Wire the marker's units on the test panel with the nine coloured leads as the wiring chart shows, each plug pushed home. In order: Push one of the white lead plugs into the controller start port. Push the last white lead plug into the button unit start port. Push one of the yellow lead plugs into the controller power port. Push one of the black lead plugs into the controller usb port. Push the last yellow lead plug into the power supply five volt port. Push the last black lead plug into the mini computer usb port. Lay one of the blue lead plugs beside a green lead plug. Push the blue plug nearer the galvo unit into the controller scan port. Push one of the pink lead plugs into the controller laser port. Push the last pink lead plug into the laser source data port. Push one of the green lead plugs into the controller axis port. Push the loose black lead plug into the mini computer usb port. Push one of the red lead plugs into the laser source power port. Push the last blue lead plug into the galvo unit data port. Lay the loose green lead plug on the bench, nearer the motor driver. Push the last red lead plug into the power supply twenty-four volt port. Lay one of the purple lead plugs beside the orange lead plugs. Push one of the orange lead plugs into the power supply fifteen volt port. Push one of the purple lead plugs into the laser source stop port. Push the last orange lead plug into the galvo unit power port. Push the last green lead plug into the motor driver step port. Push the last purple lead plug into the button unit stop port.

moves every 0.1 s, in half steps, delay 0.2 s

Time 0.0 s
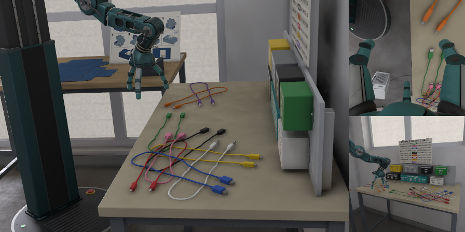C519 R464616658500600500574500433148t500416653i573542653m427542653e422534675

hold
R508498503501492497500
R521496508501482493500
R538492517503466486500
R549490523503452481500
R557486526504444479500
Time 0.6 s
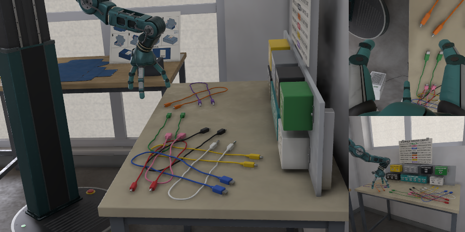C519 R468615660505600502582497443148t500416653i573542653m427542653e424533676

R557486528503442477500
R557486528501442478500
R555484527500442480500
R553482527498442481500
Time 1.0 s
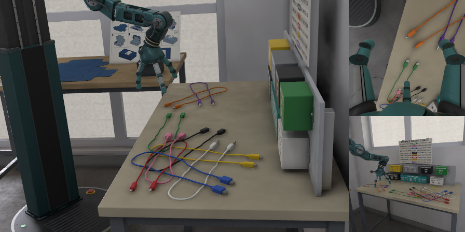C519 R480612666519598509597483481148t500416653i573542653m427542653e429530680

R551482528498442481500
R549482529497442482500
R549480527495442483500
R549480527492442482500
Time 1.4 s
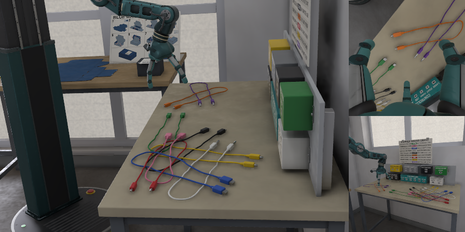C519 R491608672526595518593470523148t500416653i573542653m427542653e433527684

R548480525493442483500
R544480527491440484500
R544478527489440485500
R538482523488450488500
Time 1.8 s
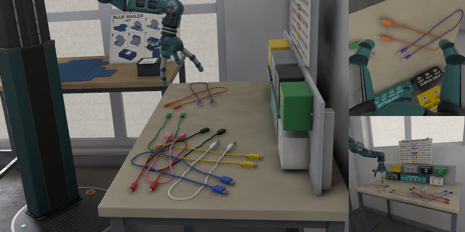C519 R501604678528593525570462561148t500416653i573542653m427542653e436525688

R529484518490462491500
R518490512493474494500
R511494506496486495500
R505498502498494496500
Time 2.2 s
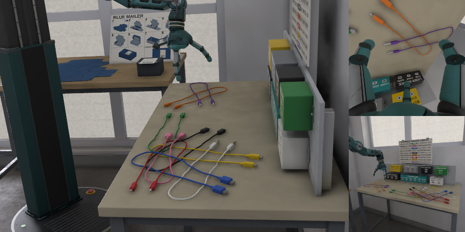C519 R507601682526593527546463581148t500416653i573542653m427542653e438523692

hold
R500500500500500500500
hold
hold
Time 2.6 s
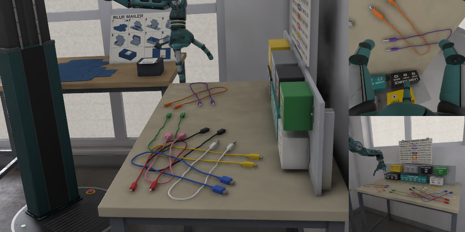C519 R508601683526592527543463583148t500416653i573542653m427542653e437524692

hold
R494502476498504501500
R486502447496508502500
R479502415494512501500
R472504393491516499500
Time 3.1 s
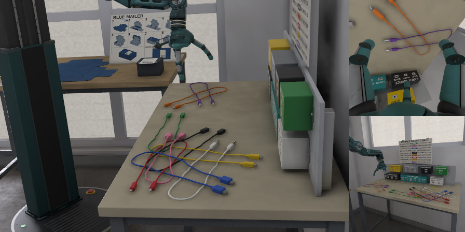C519 R507601679527593526545464582148t500416653i573542653m427542653e437524690

R467504381490518498500
R465502382490518496500
R466500384487518495500
R464498385486518493500
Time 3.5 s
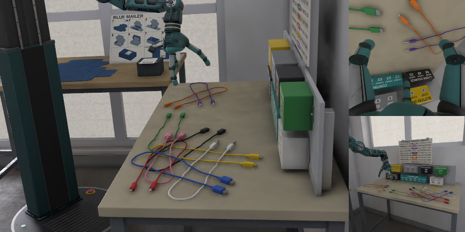C519 R502601657530594517553469578148t500416653i573542653m427542653e433526680

R461496384485518491500
R461496384485516489500
R459494387485516489500
R457494388484516487500
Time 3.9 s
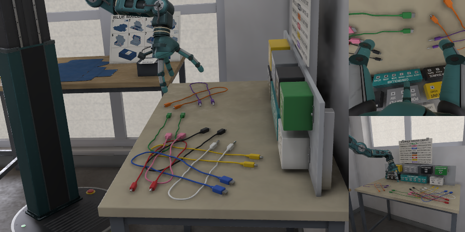C519 R495601632537593504561472574148t500416653i573542653m427542653e426528671

R455490389481516486500
R452488388481516486500
R449486391479514485500
R451486395479514485500
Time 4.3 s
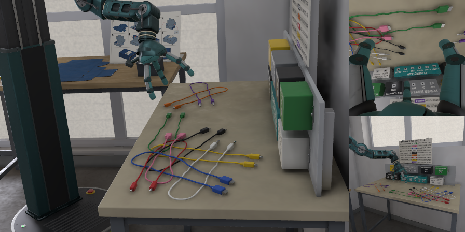C519 R486599607545589489567475570148t500416653i573542653m427542653e419531664

R458486416481510486500
R467488438486508488500
R478494464491506493500
R490496481
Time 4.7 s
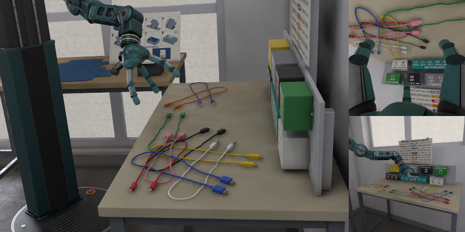C519 R477596587552581474570477567148t500416653i573542653m427542653e412533659

R497498493497500499500
R499498498
hold
hold
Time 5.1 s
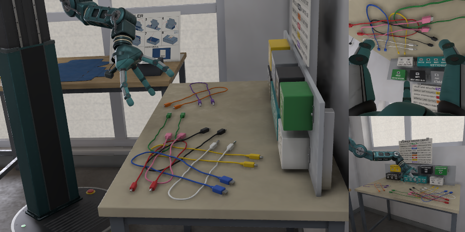C519 R475595583554579470571477567148t500416653i573542653m427542653e411533659

hold
R512492519502502495500
R524482542503506488500
R535470568507506480500
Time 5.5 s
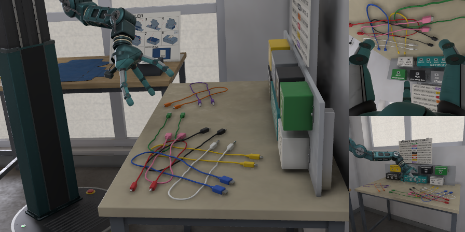C519 R475595584555578470571476566148t500416653i573542653m427542653e411534660

R539460588510504472500
R540454598513502470500
R535452603515500470500
R530450600513498470500
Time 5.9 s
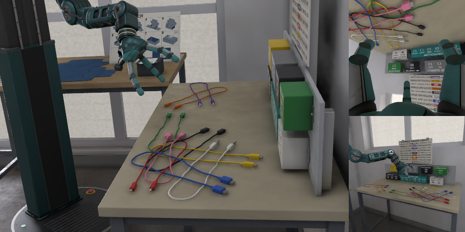C519 R483587601566570473568459561148t500416653i573542653m427542653e407543670

R527450599514496472500
R525448600516492471500
R523448601517490473500
R519448601515490474500
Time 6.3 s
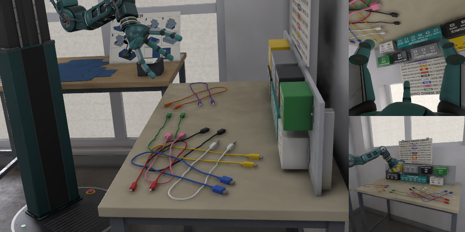C519 R489577620578559479558443558148t500416653i573542653m427542653e403548678

R517446601516488476500
R514444600516486476500
R513446597517486478500
R510456579514488483500
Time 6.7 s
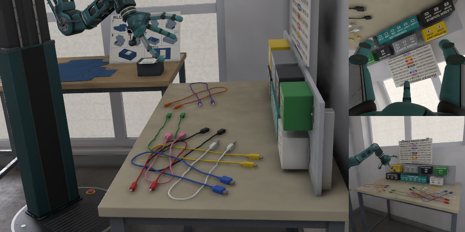C519 R493564644590544493540426553148t500416653i573542653m427542653e396553687

R507468558510490487500
R504480535505492491500
R502490519
R501494508502498499500
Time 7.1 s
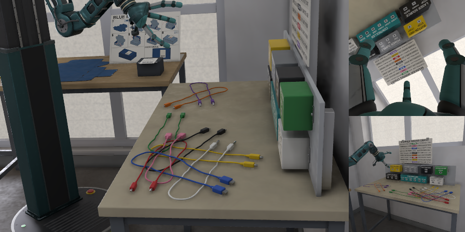C519 R494556658594535502529418550148t500416653i573542653m427542653e394555691

hold
hold
hold
hold
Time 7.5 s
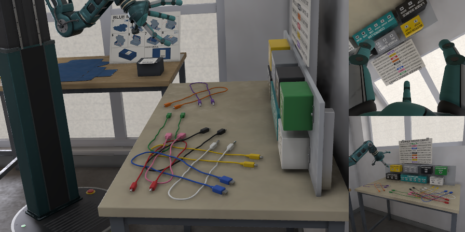C519 R494555659594535503528418549148t500416653i573542653m427542653e394555691

R495518504497492508500
R491538508494482516500
R486560513489472526500
R479574518486464534500
R474582520488458538500
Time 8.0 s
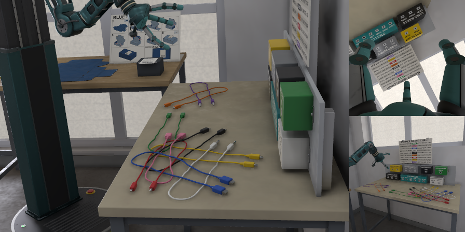C519 R492563661589545512531423557148t500416653i573542653m427542653e395555690

R470582521490456539500
R467580520492454538500
R466580523493454535500
R464580524497452534500
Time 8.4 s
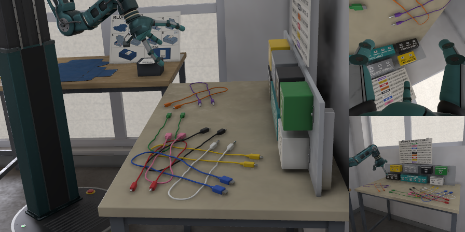C519 R485581666566568533529437572148t500416653i573542653m427542653e398553688

R463580525501452532500
R456586525505452533500
R453592527508456529500
R449598528510464524500
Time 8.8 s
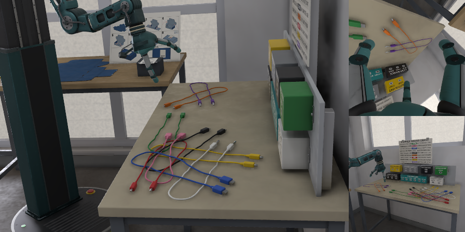C519 R476599672533580551516442580148t500416653i573542653m427542653e402551686

R448596526512472519500
R456578523512484512500
R468552516509492507500
R482526508
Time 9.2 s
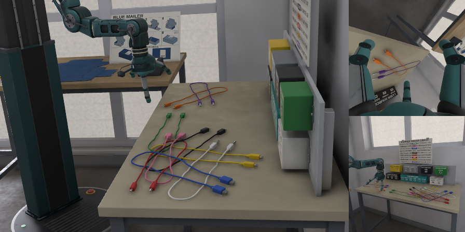C519 R466616677510578562508438578148t500416653i573542653m427542653e404550685

R494508502
hold
hold
Rt500504500i494496501m506496501
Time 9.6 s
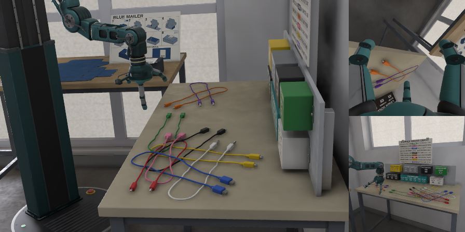C519 R463621678508576564507435576148t500416653i573542653m427542653e403550685

Rt500521506i478487506m522487506
Rt500533507i478487505m522487505
Rt500533505i478487503m522487503
Rt500537499i478487501m522487501
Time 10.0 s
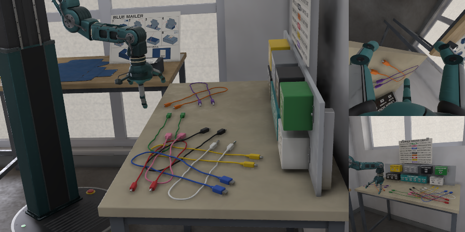C519 R463621678508576564508436576112t500436658i556532657m444532657e403550685

Rt500539491i478487498m522487498
Rt500539485i482490497m518490497
Rt500536480i488493496m512493496
Rt500531475i492495496m508495496
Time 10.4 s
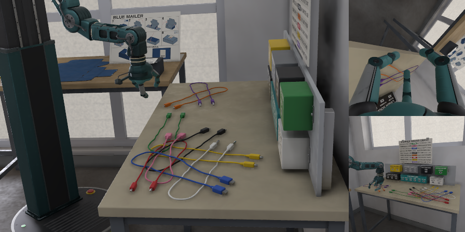C519 R463621679508576564508436576039t500486651i530517656m470517656e403550685

Rt500525476
Rt500520478
Rt500514483
Rt500507485
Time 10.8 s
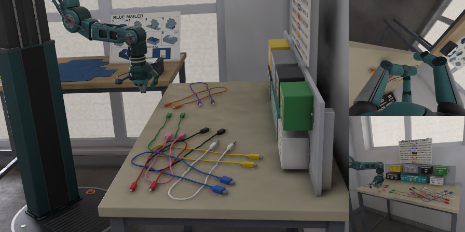C519 R463621678508576564508436576033t500523621i522513653m478513653e403550685

Rt500502491 B508500500
Rt500500495 B521500500
R503502497501500502500t500499495 B536500500
B547500500
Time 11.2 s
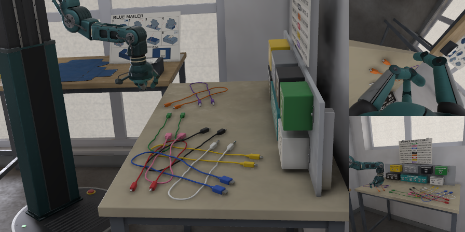C519 R465621677508577564507436576037t500529607i522513652m478513652e406550683

B556500500
B562500500
B562500500
Rt500500501 B557500500
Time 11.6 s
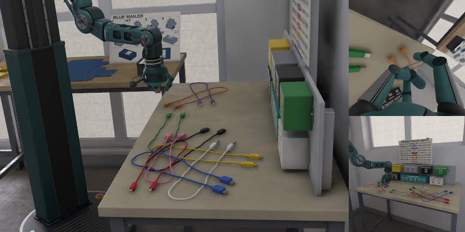C519 R483621661507576564508435576037t500528603i522513652m478513652e423550667

B549500500
Rt500501502 B539500500
B525500499
Rt500501502 B511500499
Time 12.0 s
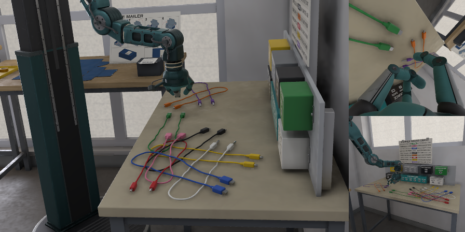C519 R499621646507576564508435576037t500529604i522513652m478513652e439550653

Rt500500502 B508500496
B516500490
B530499482
B542499475
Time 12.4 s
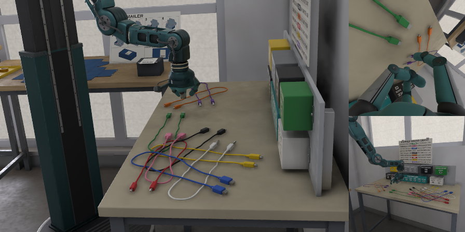C519 R501621642508577564509436576037t500529606i522513652m478513652e443550648

B551499470
R507506491 B558498466
B564498462
B567498462
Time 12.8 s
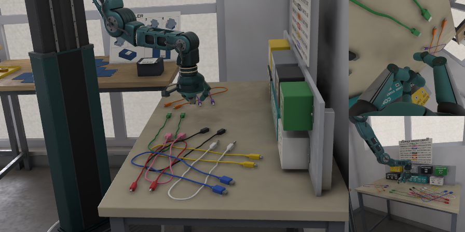C519 R513622617513576563516435575037t500529607i522513652m478513652e454550630

B567498461
B565497461
B560498465
B554498470
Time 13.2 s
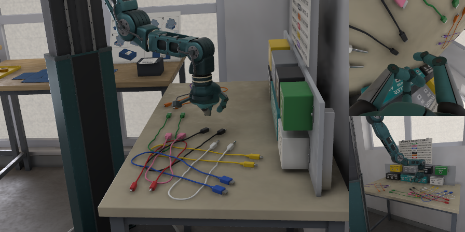C519 R524621584521576561524435573037t500529607i522513652m478513652e467550603

B544499475
B534499480
B522499488
B510500494
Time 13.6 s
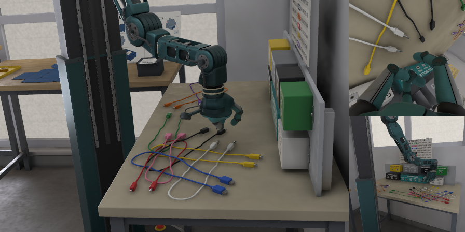C519 R530622560525576560530435570037t500529607i522513652m478513652e474550584

hold
hold
R500498504
hold
